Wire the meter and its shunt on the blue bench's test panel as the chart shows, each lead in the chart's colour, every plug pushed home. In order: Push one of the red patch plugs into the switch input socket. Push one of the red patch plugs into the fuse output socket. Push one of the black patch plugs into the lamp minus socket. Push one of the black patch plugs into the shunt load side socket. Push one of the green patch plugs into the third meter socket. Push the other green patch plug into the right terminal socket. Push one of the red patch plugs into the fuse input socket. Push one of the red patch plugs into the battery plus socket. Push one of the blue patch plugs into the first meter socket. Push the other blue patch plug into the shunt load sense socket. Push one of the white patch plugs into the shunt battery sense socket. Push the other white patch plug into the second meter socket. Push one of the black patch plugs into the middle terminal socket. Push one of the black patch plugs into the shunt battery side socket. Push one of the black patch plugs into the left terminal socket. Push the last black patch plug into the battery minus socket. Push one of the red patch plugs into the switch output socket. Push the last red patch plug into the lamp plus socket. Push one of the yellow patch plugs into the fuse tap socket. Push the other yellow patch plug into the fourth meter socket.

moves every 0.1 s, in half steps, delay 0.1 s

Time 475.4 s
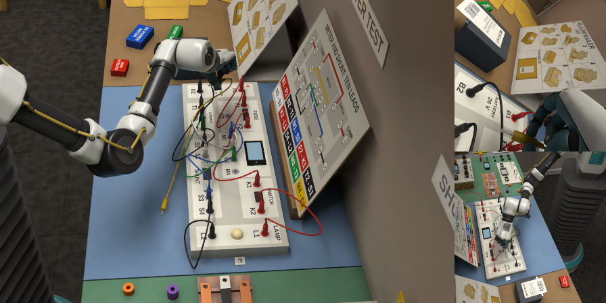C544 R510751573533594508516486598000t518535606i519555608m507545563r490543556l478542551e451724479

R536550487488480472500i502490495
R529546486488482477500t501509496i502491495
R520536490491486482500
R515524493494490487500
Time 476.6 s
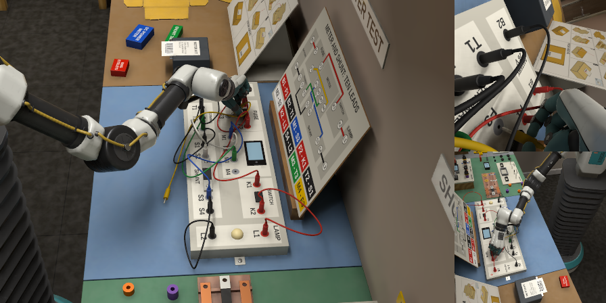C544 R523768570553585506495496600000t518535606i519556608m507545563r490543556l478542550e448725483

hold
hold
hold
R492494498498498489500t501511495i501489494
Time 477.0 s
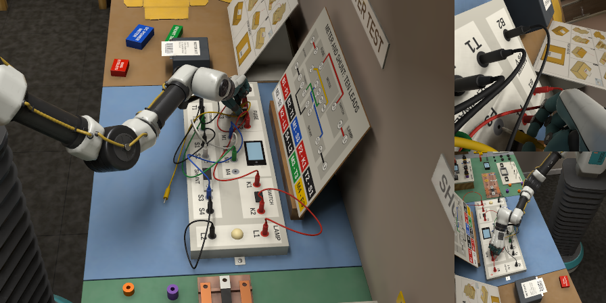C544 R523768570553585506495496600000t518535606i519556608m507545563r490543556l478542550e448725483

R489494497497498480500t501513493i502487492
R489496497498498482500t502515492i503486491
R492500498t502516491i503484490
R494502499i503485491
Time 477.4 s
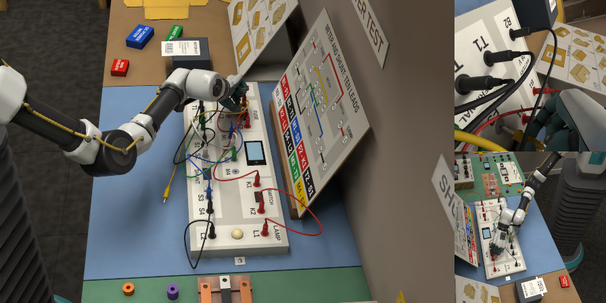C544 R522768570560580505494498600000t517535606i519555608m507545563r490543556l478542550e446727481

R493502500501500497500t501511495i502489494m500500499l500501500
R490500499t501509496i501491495
R487496498502500496500
R483492496504500495500t501510495i501490494
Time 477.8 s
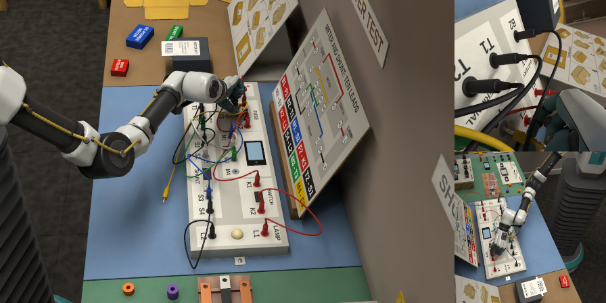C544 R521769570562579505494498600000t517535606i519555609m507545562r490543556l478542550e445728480

R482492497506500494500t502512494i503488493m500500501
R480494498505500492500t502514492i503486491
R478496499505498492500t503516491i504485490
R477498498503498493500t503518489i504483488
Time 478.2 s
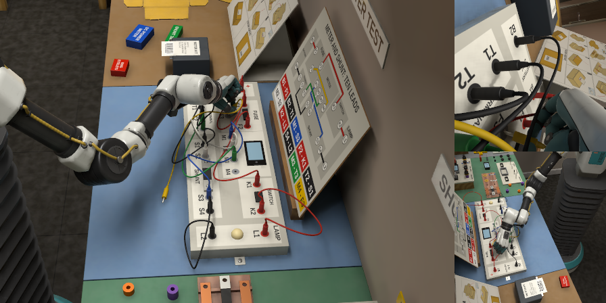C544 R519768569565576508494495600000t517535606i518556609m507545562r490543556l477542550e444730477

R479500497504498495500t503519489i504481487
R485502498
R490504499t504519488
R494502499500500500500t504520488i504481486
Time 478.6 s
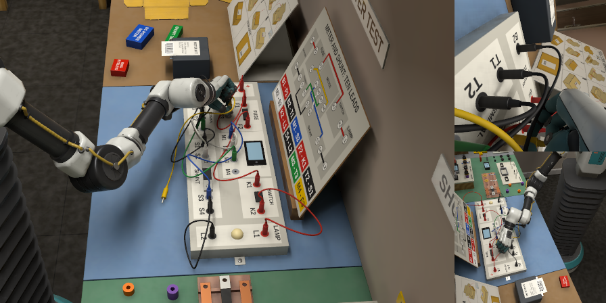C544 R516767569567573510492493599000t516535606i519556610m507545563r490543556l477542550e442732474

hold
hold
R497502499500500500500
hold
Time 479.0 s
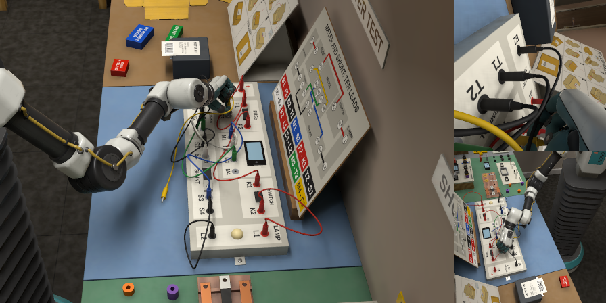C544 R515767569568573511492493599000t516536606i519556610m507545563r490543556l477542550e442732474

hold
hold
hold
hold
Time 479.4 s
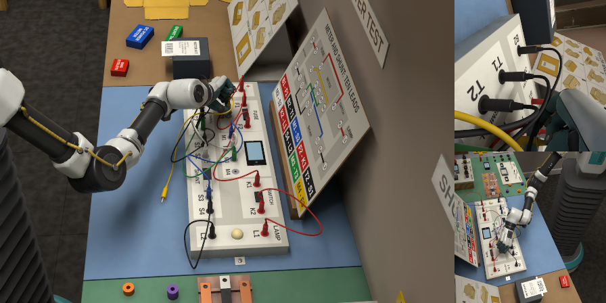C544 R515768569568573511492493599000t516536606i519556610m507545563r490543556l477542550e442732474

hold
hold
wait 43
R498502497504500500500t505523486i505478483l501499501
R497506495507500500500t506528479i507473476
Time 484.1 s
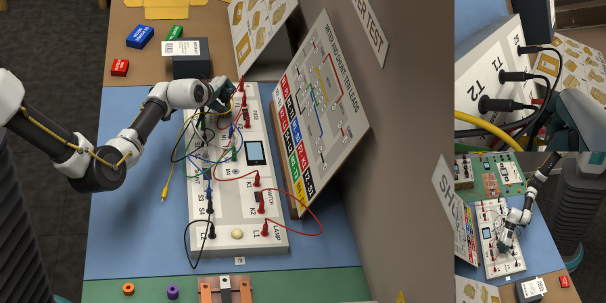C544 R515768569568573511492492599000t516536606i519556610m507545563r490543556l477542550e442732474

R497508495510500501500t506529478i507472475
R495510496510500501500
R496516498511496503500
R498520497511492503500
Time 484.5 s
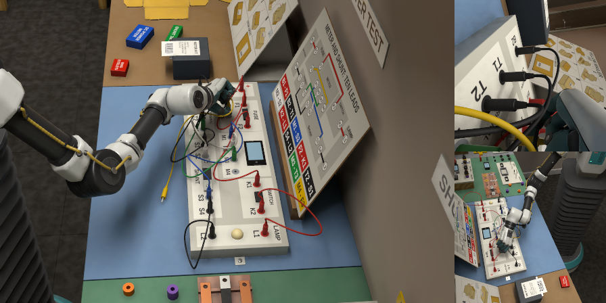C544 R515768569568572516491486599000t515537606i518557610m507545563r490543556l478541551e442732472

R500518496508482502500i508471474
R500522496506472501500
R500524496501466502500
R501528497499464503500
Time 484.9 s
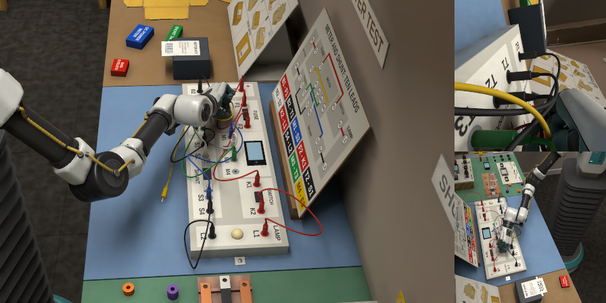C544 R515770569564571530478480595000t513538605i518558610m507545563r490543556l478541551e444731468

R499528498498466504500
R500524500499468503500
hold
R496518500498490501500t509526482
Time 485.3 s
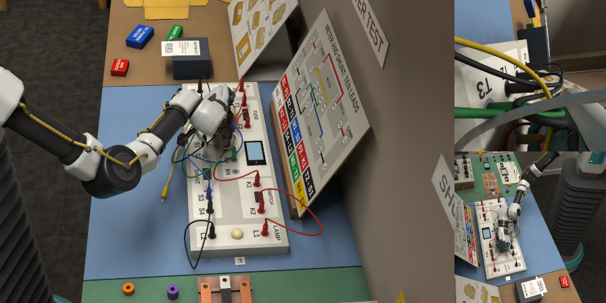C544 R515771569556571543458480588000t513539604i518559610m507545563r490543556l478541551e451725466

hold
hold
hold
hold
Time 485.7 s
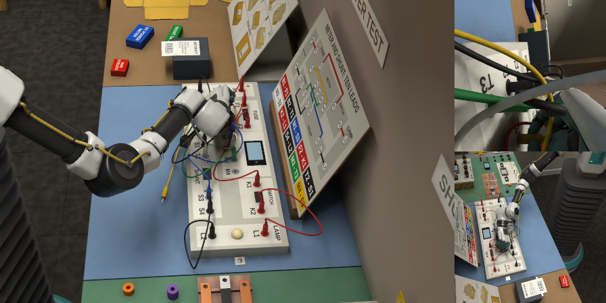C544 R515771569555571544456480587000t513539604i518559610m507545563r490543556l478541551e453723466

R496508500t508523485i507471477m500499501r500500501
R497500499t506512494i504482488m500499505r500499502l501498502
R494498499t505497501i501498496m500499506r500499505l500499505
R488494496t504492503i500505498m500498508r500498505l500498505
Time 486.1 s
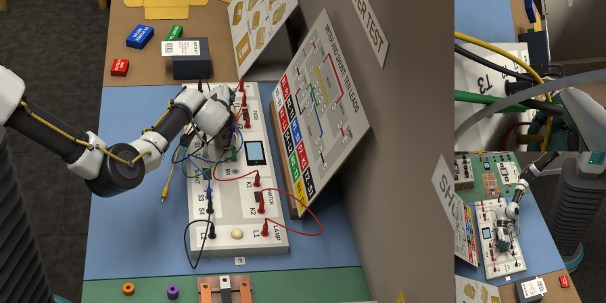C544 R515771569555571544456480588000t514538604i518559610m507544566r490543557l478540552e453723466

R479484489t504491503i499506498m500499508r500499505
R474466485t502492502r500499504l501500502
R472444485t501494501i499502500r500500503l501500502
R470432486498500501500i500499500r500500502
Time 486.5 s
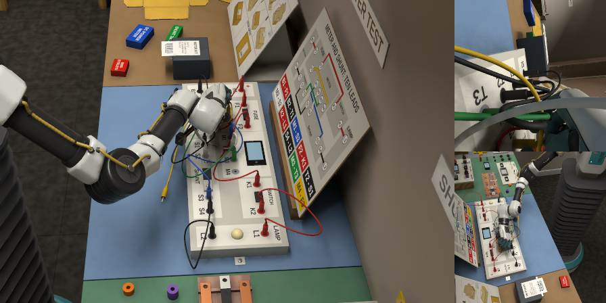C544 R512768567555571544456480588009t518529607i518564608m507543574r490541563l478539557e453723461

R474434481487494506500t500498500i500499500r500500502l500500502
R480444472474486511500
R483450466466482514500t500500499r500499501
R480456461465482515500t500501499r500499501
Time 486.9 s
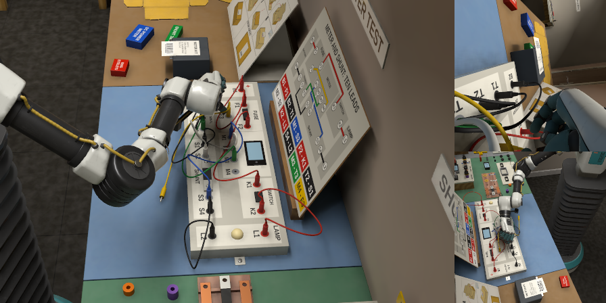C544 R507756562549578538452488587011t518528607i518564608m507543575r490541565l478539559e460714453

R478464457465484515500
R477470455465482515500t499502500
R474476450463482516500
R473480449465482515500
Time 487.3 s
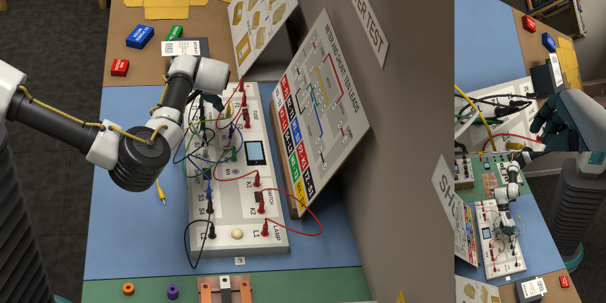C544 R503751553537590523442503582009t518529606i518564608m507543575r490540566l478539559e468700451

R473484446465482515500t500501500
R474484443466482517500
R475484445467484516500
R477486451472486512500
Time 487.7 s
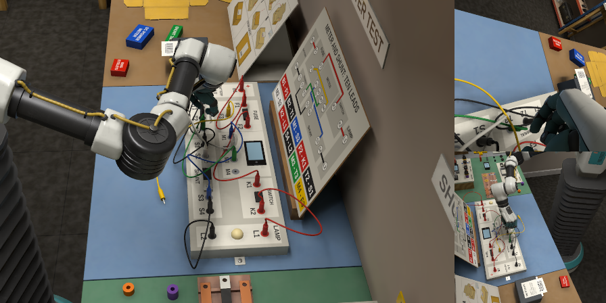C544 R498748542526597504432515572008t517530606i518564608m507543575r490540566l478539559e471692452

R482490464480490510500
R487492475485492507500
hold
R495496496
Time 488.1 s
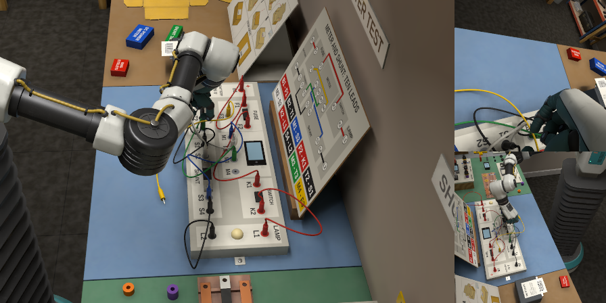C544 R495747534520598494426520564008t518530606i518564608m507543575r490540566l478539559e472690452

hold
hold
B501500501
B507503507
B518507517
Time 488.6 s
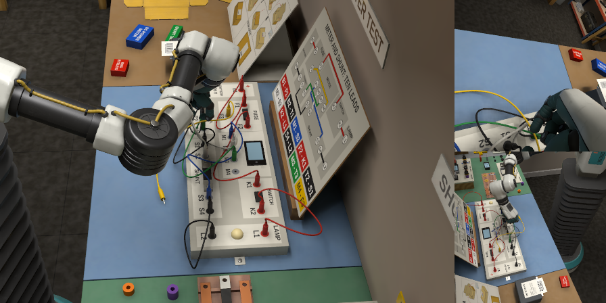C544 R495747534520598493426520564008t518530606i518564608m507543575r490540566l478539559e472690453

B528511526
B531513529
B526511524
B515506514
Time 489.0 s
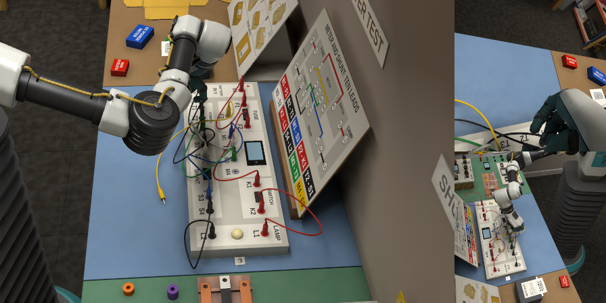C544 R489747555520598495422520559008t518530606i518564608m507543575r490540566l478539559e472692472

R501494483
hold
hold
hold
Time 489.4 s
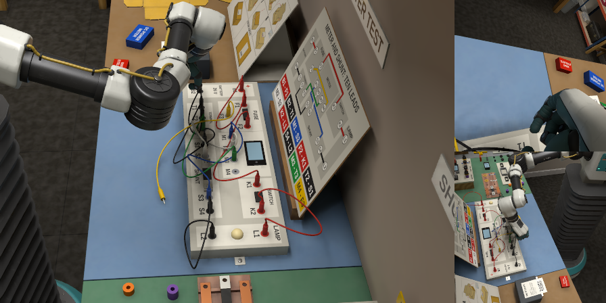C544 R487747563521598495420520557008t518530606i518564608m507543575r490540566l478539559e472688478

hold
hold
hold
hold
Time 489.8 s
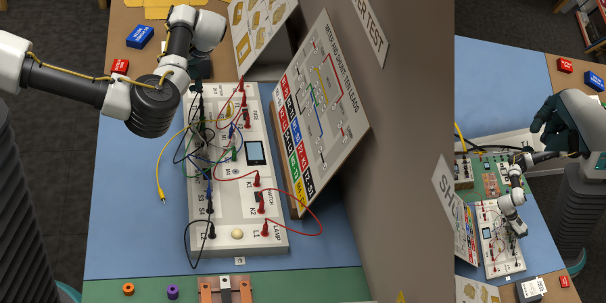C544 R487747562521598495420520557008t518530606i518564608m507543575r490540566l478539559e472690478

hold
hold
R497498495
R490500485494496501500
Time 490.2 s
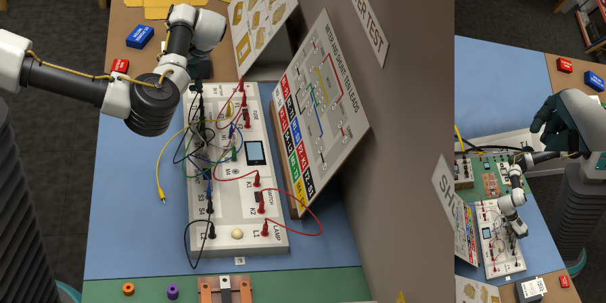C544 R487747562521598495420520557008t518530606i518564608m507543575r490540566l478539559e472690478

R481504469487492506500
R473510449478488509500
R468516433472484512500
R466518427469482515500
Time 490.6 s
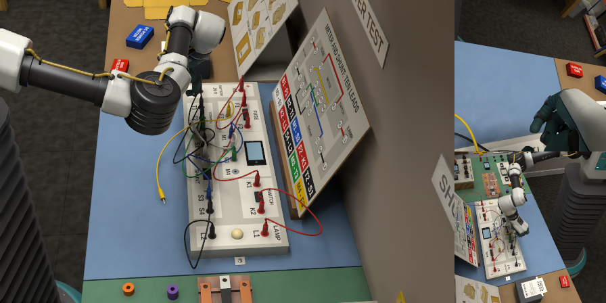C544 R484748556518598488417521552008t518530606i518564608m507543575r490540566l478539559e472688477

R465516425469482515500
R463518422469484515500
R465520418469484515500
R470530415471484514500
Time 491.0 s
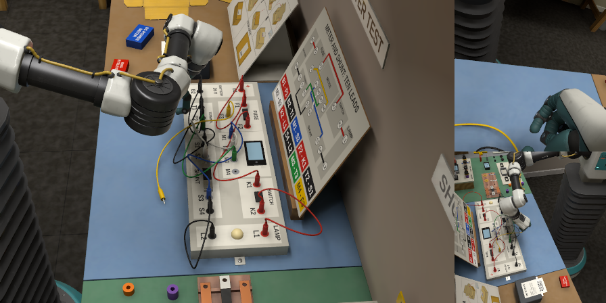C544 R477753541511595470410522537008t518530606i518564608m507543575r490540566l478539559e473686475

R477544413473482514500
R489558418481484514500
R499570423485486514500
R505568433489490509500
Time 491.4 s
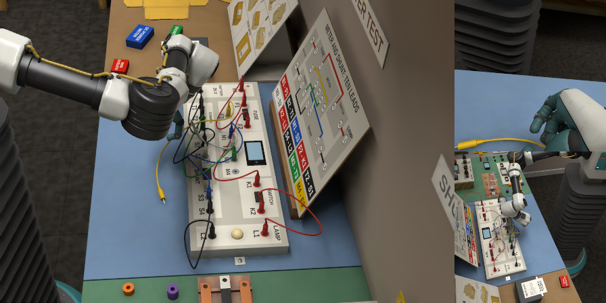C544 R473761523507589455404519523008t518530606i518564608m507543575r490540566l478539559e471688472

R506560445493490507500
R502544458494492506500
R501530471
R499512487497498502500
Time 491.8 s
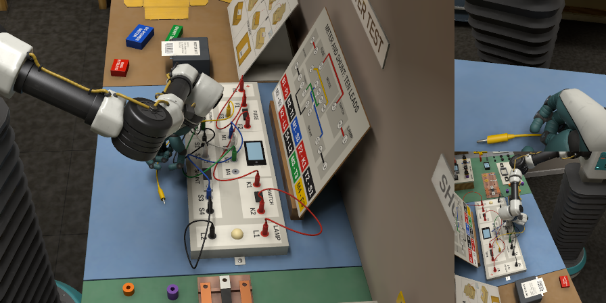C544 R474774512504587450402513515008t518530606i518564608m507543575r490540566l478539559e467699469

hold
hold
hold
hold
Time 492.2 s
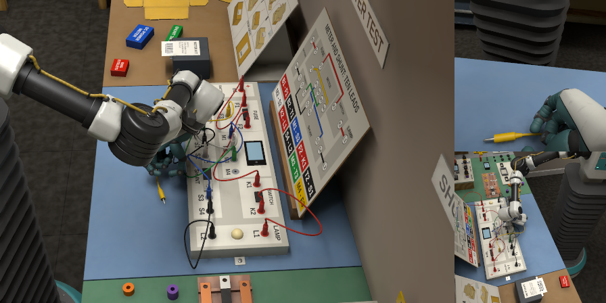C544 R475775510504586449402513514008t518530606i518564608m507543575r490540566l478539559e466701469

R497498499
R501486506501496497500
R508466516501490494500
R515438528502482492500
R519416538502474492500
R518406541504470491500
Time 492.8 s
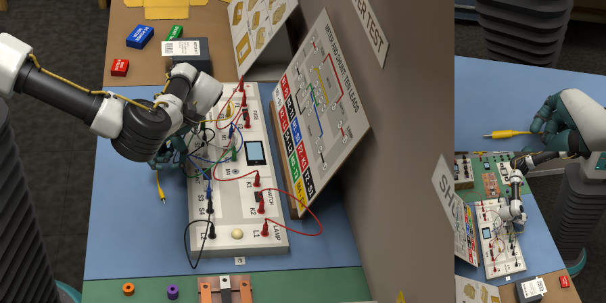C544 R476770513510586450402516508008t518530606i518564608m507543575r490540566l478539559e468698470

R516408537504472491500
R512424528504478491500
R507444519501484494500
R503466512500492496500
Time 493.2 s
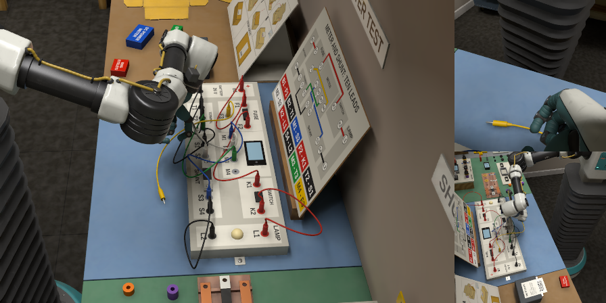C544 R481753520524586456403522490008t518530606i518564608m507543575r490540566l478539559e471689474

R500484504499496498500
hold
R497498499500500500500
hold
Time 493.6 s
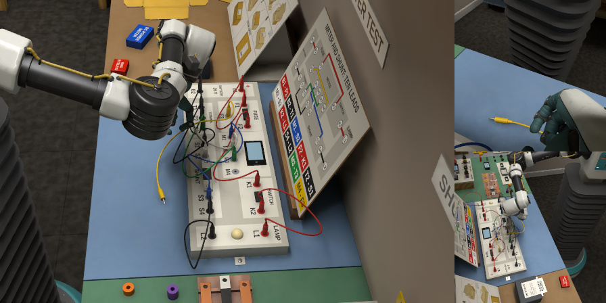C544 R482749522527586457404523486008t518530606i518564608m507543575r490540566l478539559e472689475

hold
B504503498
B510508494
B517513489
B524518484
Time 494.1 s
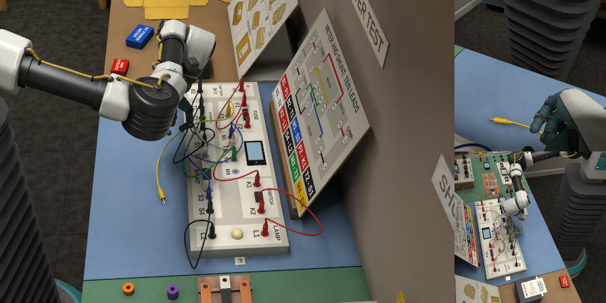C544 R481750522527586457404523487008t518530606i518564608m507543575r490540566l478539559e471689476

B531523480
B537527477
B542530475
B546533472
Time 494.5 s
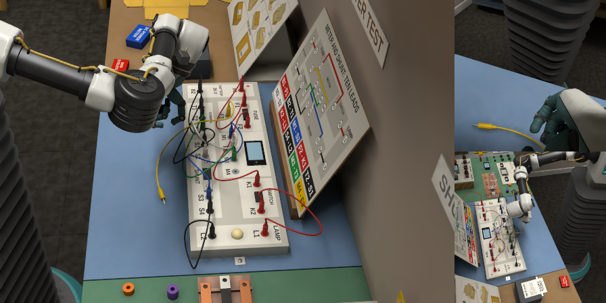C544 R475749529524586455403524493008t518530606i518564608m507543575r490540566l478539559e463689483

B549535469
B551537467
B553538466
B553537467
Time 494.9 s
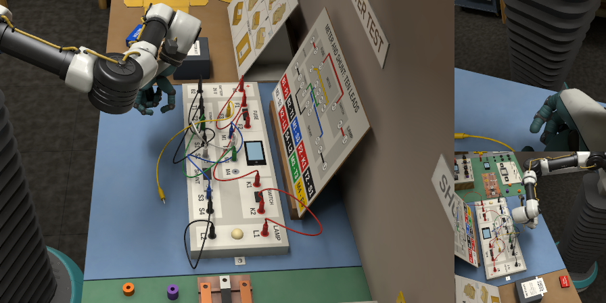C544 R468749540520586453403524502008t518530606i518564608m507543575r490540566l478539559e451689496

B552537468
B550536469
B547534470
B543531473
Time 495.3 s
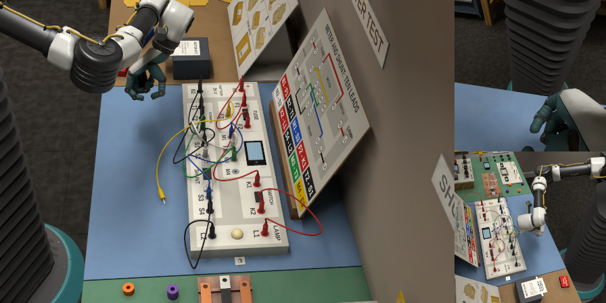C544 R461749554515586451403524511008t518530606i518564608m507543575r490540566l478539559e440689511

B539528475
B533524479
B527520483
B520514488
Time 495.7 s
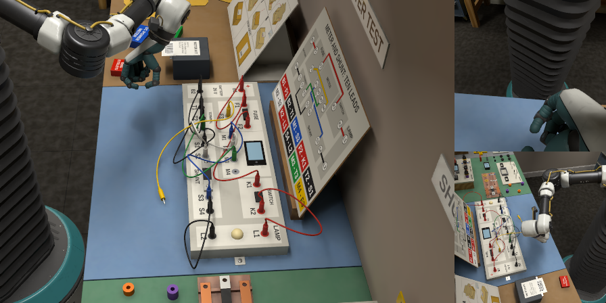C544 R457750564512586450405524518008t518530606i518564608m507543575r490540566l478539559e432689523

B513509492
B506504496
hold
hold
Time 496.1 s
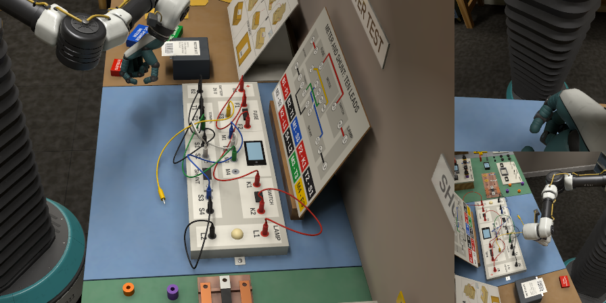C544 R456750569510586450405523521008t518530606i518564608m507543575r490540566l478539559e430688527

hold
hold
hold
hold
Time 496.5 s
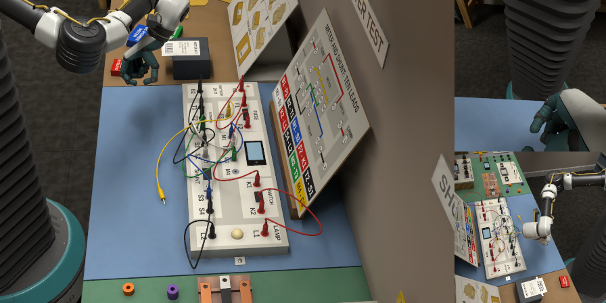C544 R455750568510586450405523521008t518530606i518564608m507543575r490540566l478539559e430689527

hold
hold
R502504480498496504500
R507512458495492508500
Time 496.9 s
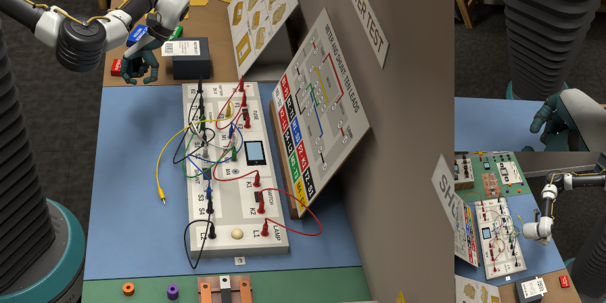C544 R455749568510586450405524521008t518530606i518564608m507543575r490540566l478539559e430689527

R512520432491486512500
R514524413489482516500
R516524405487480517500
R516524401489480516500
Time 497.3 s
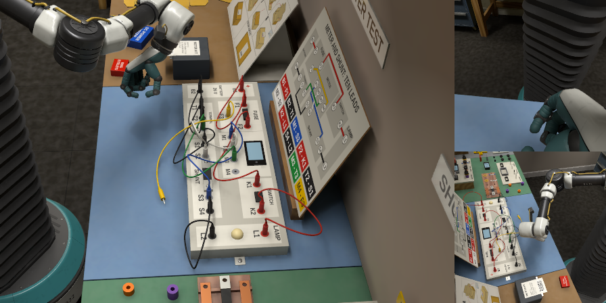C544 R458754556508584447402517512008t518530606i518564608m507543575r490540566l478539559e429687525

R511524401489482516500
R511522401491482515500
R512526403494480513500
R516532405497478511500
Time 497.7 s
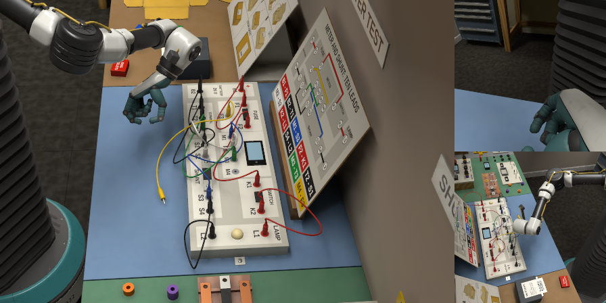C544 R461759536505581442400506499008t518530606i518564608m507543575r490540566l478539559e428687523

R519540413501474509500
R522548418504472507500
R522550430505472504500
R521546442505474504500
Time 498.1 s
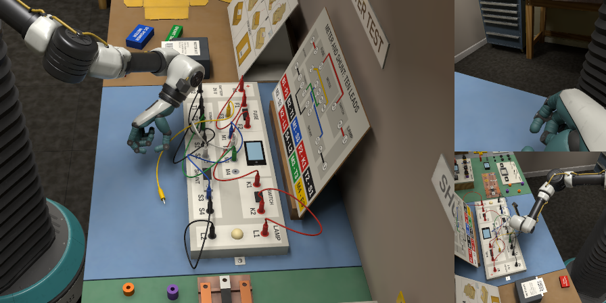C544 R466767518509582443402499482008t518530606i518564608m507543575r490540566l478539559e424692520

R515536460504480502500
R509522473503486501500
R503510489
R499500498
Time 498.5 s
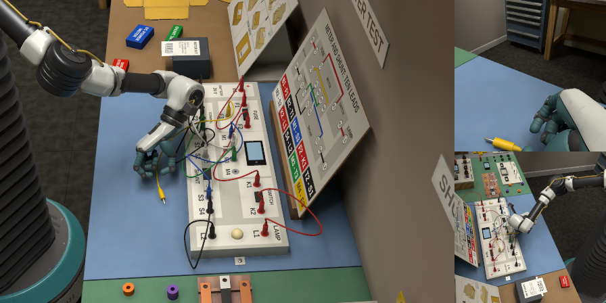C544 R470776509515584447405497469008t518530606i518564608m507543575r490540566l478539559e420700520

hold
hold
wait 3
R495492503
hold
